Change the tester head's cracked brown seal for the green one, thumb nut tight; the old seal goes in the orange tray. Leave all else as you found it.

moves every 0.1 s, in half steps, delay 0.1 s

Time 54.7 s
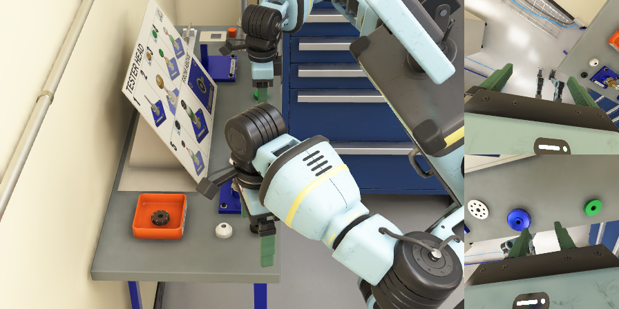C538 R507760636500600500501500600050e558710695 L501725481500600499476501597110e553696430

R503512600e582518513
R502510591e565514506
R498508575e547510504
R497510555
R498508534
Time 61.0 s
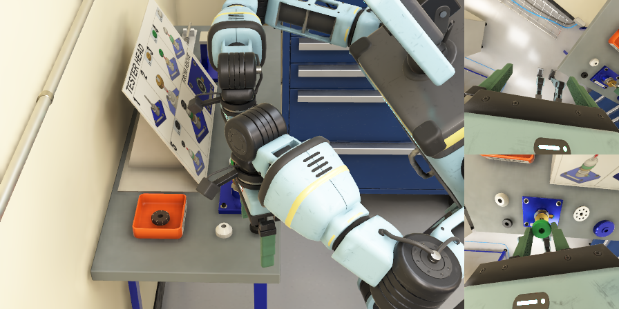C538 R493750565500600500468500595037e500697641 L501725481500600499476501597110e553697430

R500506500500478500500
hold
R500500500
hold
R500502500
R500512500
R500526500
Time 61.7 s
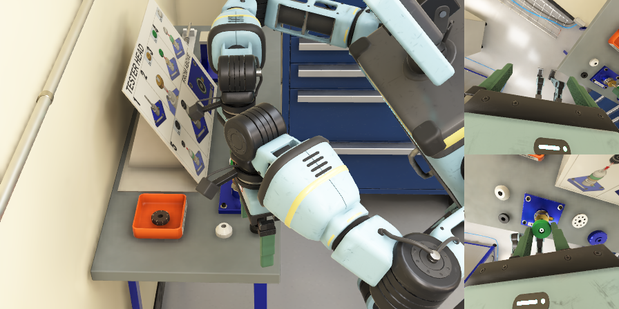C538 R493751565500600500459500591037e500698641 L501725481500600499476501597110e553697430

R500536500
R500538500
R500532500
R500520500
hold
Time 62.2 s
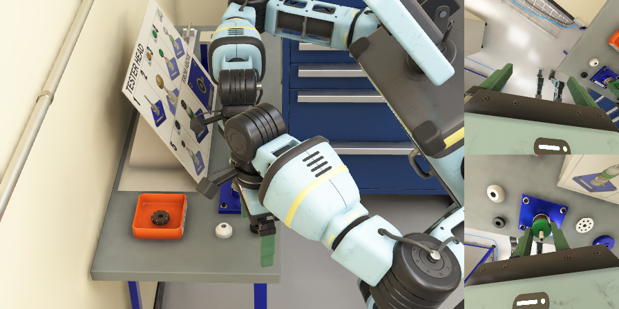C538 R493760565500600500459500591037e500703641 L501725481500600499476501597110e553697430

hold
R500504500500500500514
hold
hold
hold
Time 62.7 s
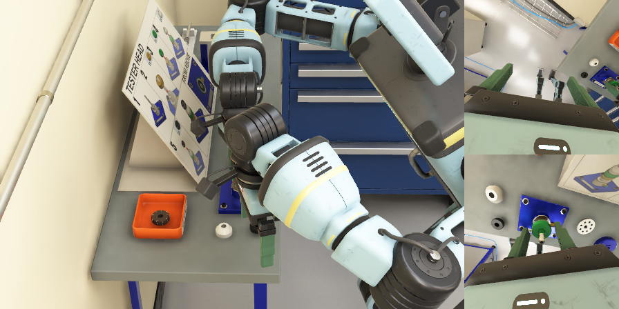C538 R493760565500600500459500591051e500703641 L501726481501600499476501597110e553697430

R500494500
R500482500
R491474493
R477474479
R464484458e489484459
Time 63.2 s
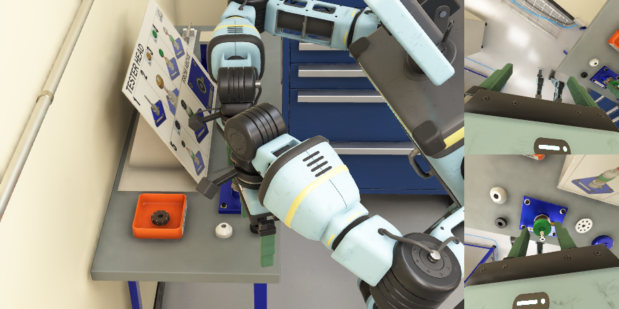C538 R491756563500600500459500591051e499701639 L501725481500600499476501597110e553697430

R455500437
R462514422
R477524418
R492526426
R504526441
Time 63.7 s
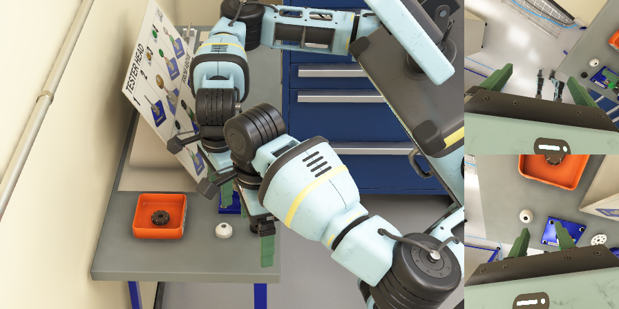C538 R483759543500600500459500591051e495702619 L501726481501600499476501597110e553697430

R507524461
R505518479
R503512492
hold
hold
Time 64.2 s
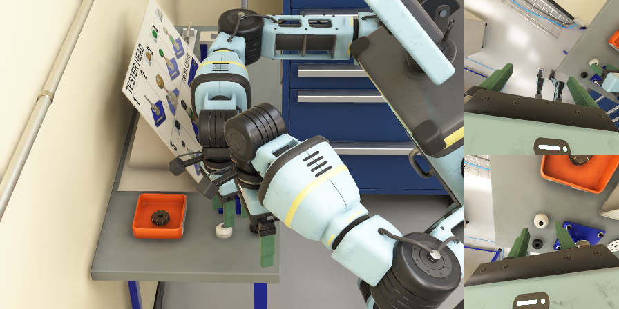C538 R484763537500600500459500591051e495704614 L501725481500600499476501597110e553697430

hold
R500514500
R502528498
R502538500
R500538500
R500532500
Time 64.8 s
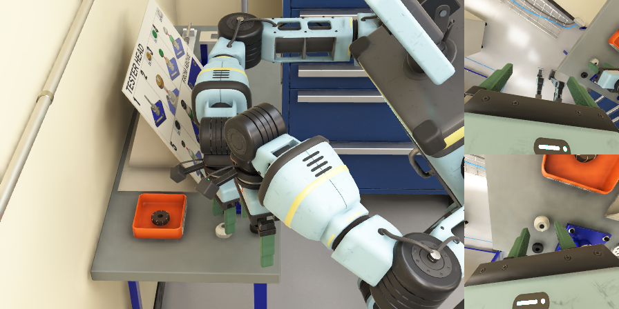C538 R484770537500600500459500591051e495708613 L501725481500600499476501597110e553697430

R500518500
R500508500
hold
hold
R500500500500500500460
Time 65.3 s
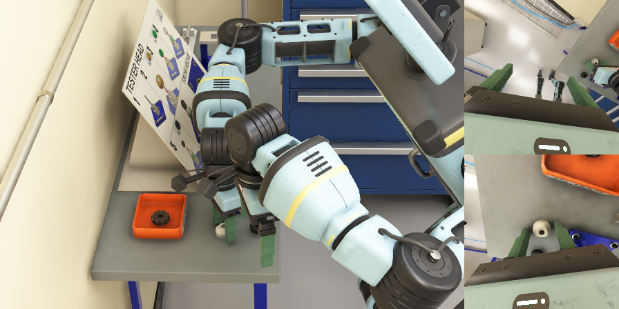C538 R484773537500600500459500591051e495710613 L501725481500600499476501597110e553697430

R500500500500500500460
R500500500500500500460
R500500500500500500490
R500500500500500500490
R500500500500500500490
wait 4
R500486500500502500500
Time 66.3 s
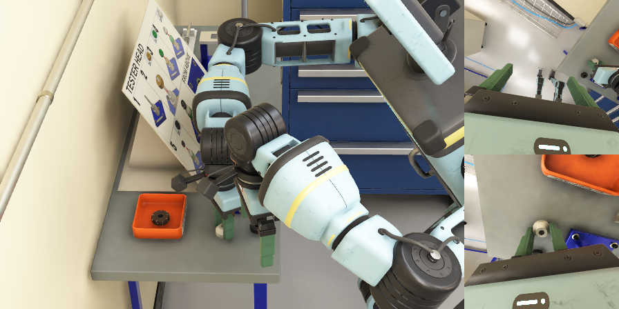C538 R484773537500600500459500591032e495710613 L501725481500600499476501597110e553697430

R500468502500504500500
R501440508500506500500e502460512
R504418518500506500500
R513412537500506500500
R517420556500506498500
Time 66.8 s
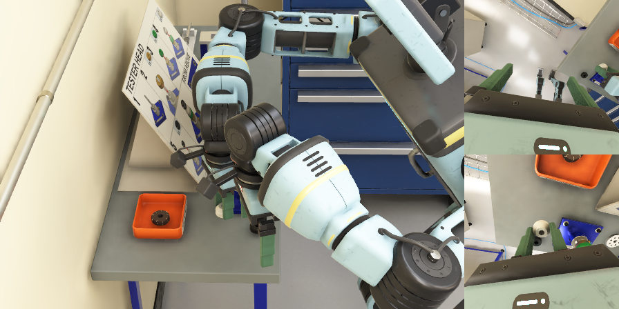C538 R486756542499600500464500593032e495700618 L501726481500600499476501597110e553697430

R522438572500506498500
R527456581502506500500
R526478577502506500500
R521494566500506498500
R514504545500506498500
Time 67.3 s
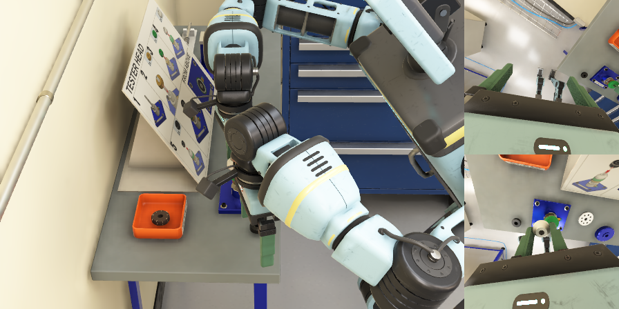C538 R492746561500600499469501595032e500696638 L501725481500600499476501597110e553697430

R507506525502506500500
R503506510502504500500
hold
hold
hold
R500504500e503492504
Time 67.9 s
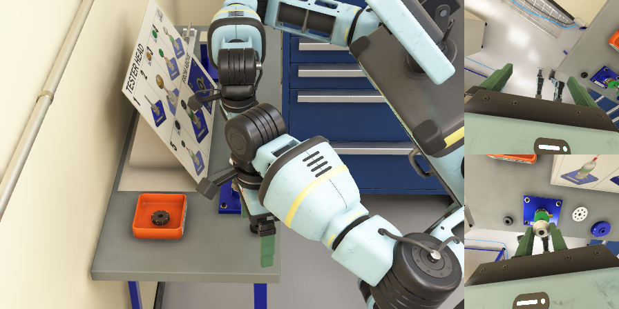C538 R493747565500600500472500596032e500697641 L501725481500600499476501597110e553697430

R500508500500498500500e500496502 Le502498500
R500508500500484500500
R500506500500468500500
R500510502500462500500
R500506500500462500500
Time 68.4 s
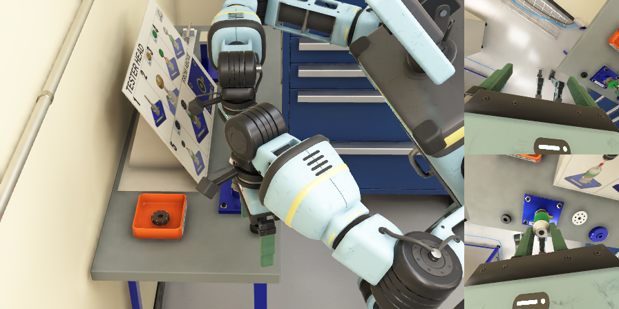C538 R493749565500600500457500590032e500698642 L501726481500600499476501597110e553696430

R500506500500464500500
R500506500500466500500
R500504500500478500500
hold
hold
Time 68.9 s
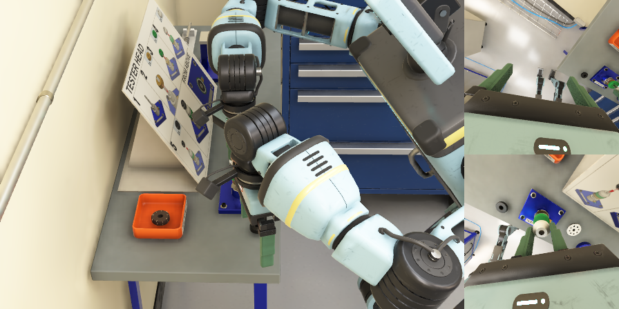C538 R493751565500600500434500575032e500699642 L501725481500600499476501597110e553696430

R500510500
R500520500
R500526500
R500526500
R500520500e500502502
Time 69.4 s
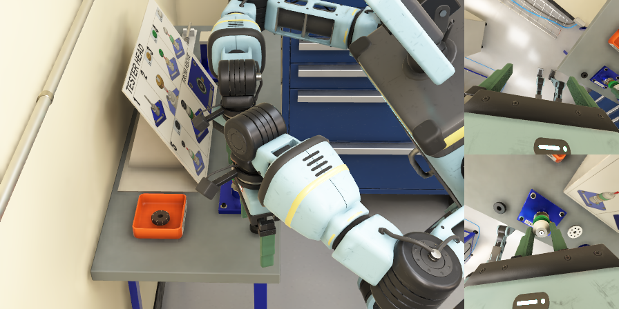C538 R493755565500600500434500575032e500702641 L501725481500600499476501597110e553696430

R500512500
hold
hold
R500502500500500500518
hold
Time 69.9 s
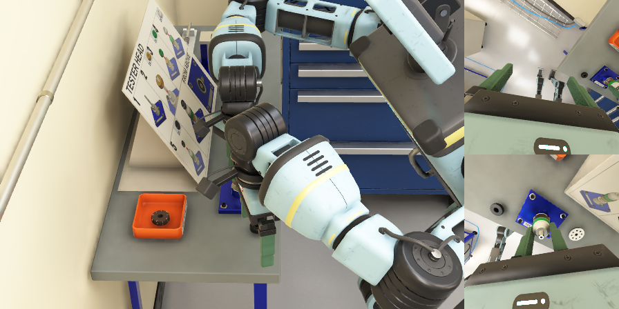C538 R493757565500600500434500575033e500701642 L501725481500600499476501597110e553696430

hold
hold
R500492500500496500500
R500480500500490500500
R499466490500488500500
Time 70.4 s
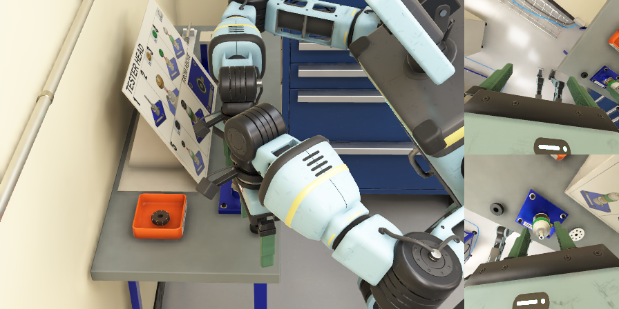C538 R493756565500600500432500574050e500701642 L501726481501600499476501597110e553696430

R492454473500486500500
R493466448500486500500
R498494424500486500500
R511526414500486500500
R526544420500486500500e486516425
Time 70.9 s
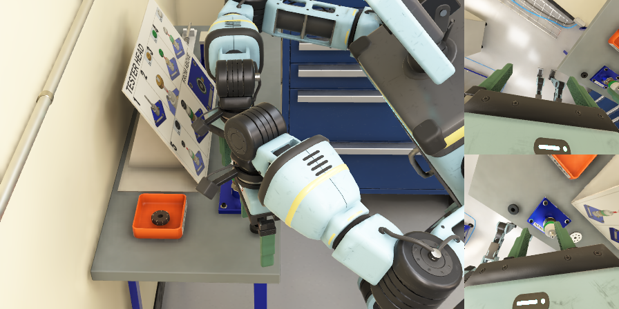C538 R492750551500600500423500564050e496699626 L501725481500600499476501597110e553696430

R536550439500488500500e492516437
R537546457498488500500
R527538472498486500500
R516528486500486500500
R507516495500490500500
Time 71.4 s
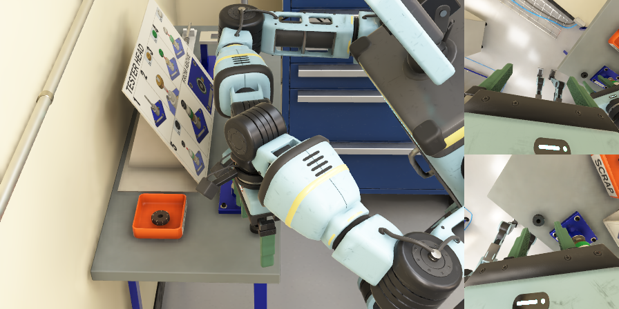C538 R500762538500600500416500554050e495704615 L501725481500600499476501597110e553696430

hold
R500502500
hold
hold
R502514500
R502530502500498500500
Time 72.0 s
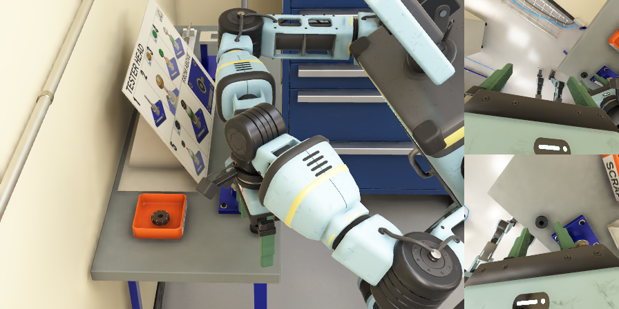C538 R501763538500600500414500551050e495705615 L501725481500600499476501597110e553696430

R502538502
R500538500
R500530498
R500520500
hold
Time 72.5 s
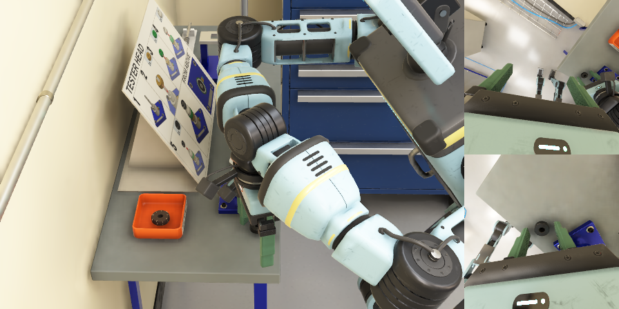C538 R501773538500600500414500550050e495710614 L501726481500600499476501597110e553696430

hold
R500500500500500500460
R500500500500500500460
R500500500500500500460
R500500500500500500472
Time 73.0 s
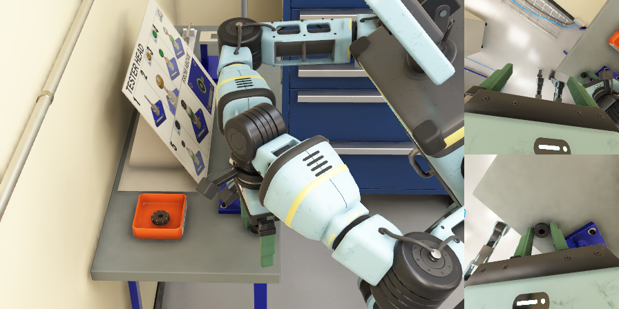C538 R501773538500600500414500550027e495710614 L501725481500600499476501597110e553696430

hold
hold
R500486500500498500500
R500468502500494500500
R497444508500492500500
R492426519500490500500
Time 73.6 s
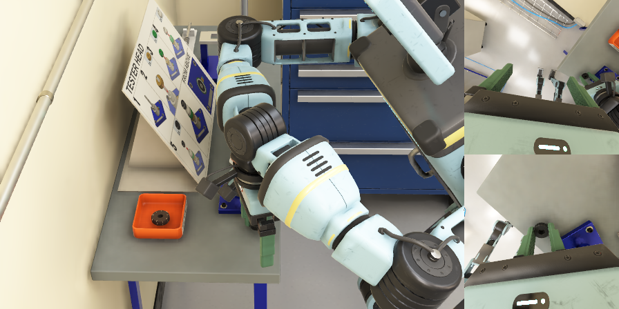C538 R501769538500600500412500548027e495707616 L501726481500600499476501597110e553696430

R487420538500490500500e505452542
R481424557500492500500
R477438572500492500500
R476454578502492500500
R477474572502492500500
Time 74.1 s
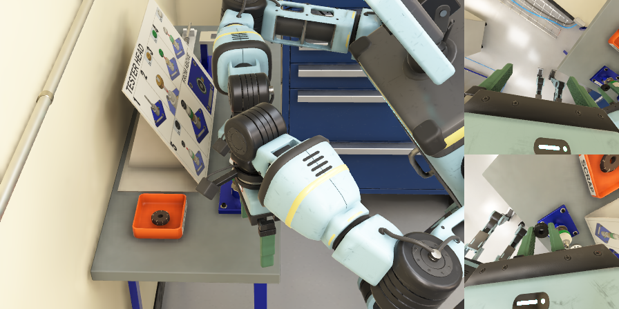C538 R497749553500600499408500540027e498698632 L501725481500600499476501597110e553696430

R482488559500492500500
R489498540500492500500
R493504523502492500500
R495504511
hold
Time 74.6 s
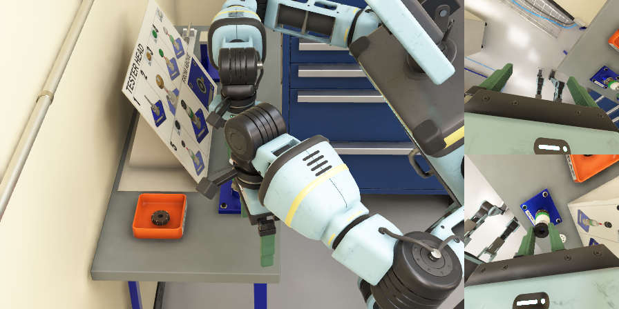C538 R493747565500600500406500533027e500699641 L501725481500600499476501597110e553696430

R500500500500500500500
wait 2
R500504500
R500508500500502500500
R500510500500516500500
R500508500500530500500e500496502
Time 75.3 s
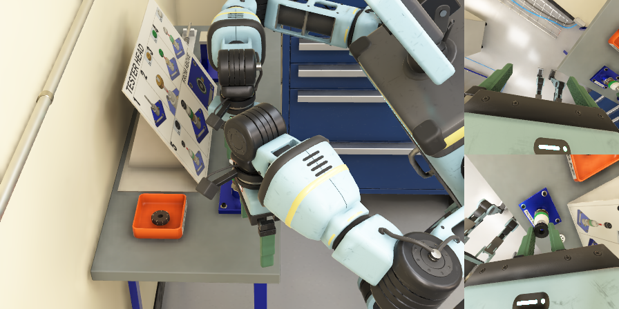C538 R493748565500600500406500535027e500699641 L501725481500600499476501597110e553696430

R500506500500536500500e500494502
R500504500500538500500
R500506500500538500500
R500508500498538500500
R500508500500538500500
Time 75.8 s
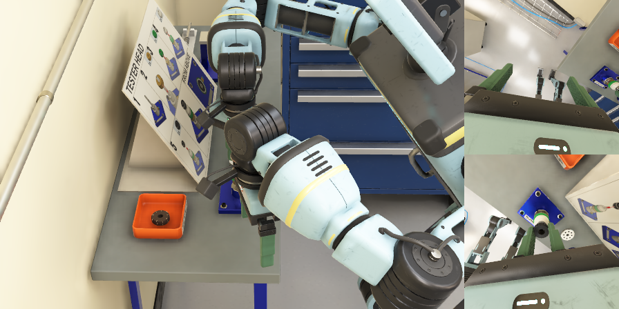C538 R493750565500600500424500565027e500699642 L501726481500600499476501597110e553696430

R500508500500534500500
R500504500500520500500
R500504500500508500500
hold
hold
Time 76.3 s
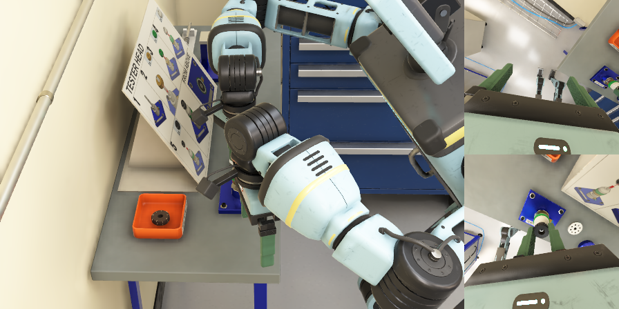C538 R493751565500600500439500580027e500699642 L501725481500600499476501597110e553696430

R500504500500542500500e500492500
R500504500500586500500
R500504500500604500500
R498504500500604500500e502490500
R498504500500604500500
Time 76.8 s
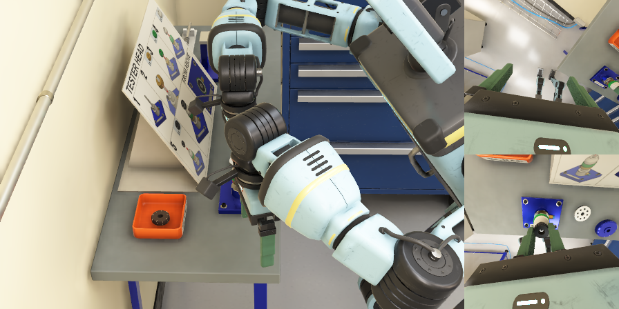C538 R493751565500600500497500600027e500697641 L501726481500600499476501597110e553696430

R498504500500606500500
R498504500500606500500e502490500
R498504500500604500500
R500504500500604500500
R500504500500606500500e502490500
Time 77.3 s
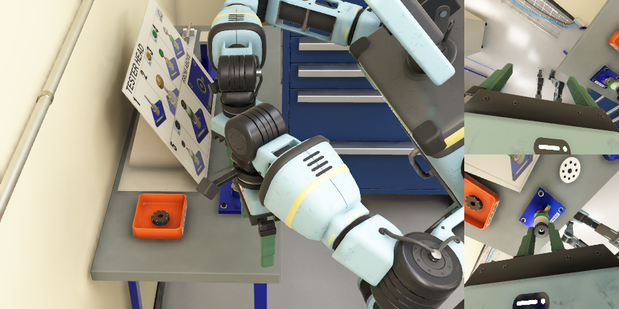C538 R493751565500600500582500557027e501695641 L501725481500600499476501597110e553696430

R500504500500606500500
R500504502500604500500
R500504502500604500500e502490498
R500504502500606500500
R500504500500606500500
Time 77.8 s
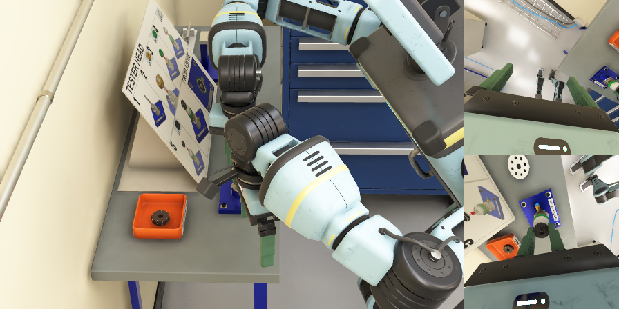C538 R493751564500600500592500462027e501692641 L501725481500600499476501597110e553696430

R500504500500604500500e501490496
R500504500500604500500
R500504502500604498500e504484497
R500504500500604498500
R500504500500604500500
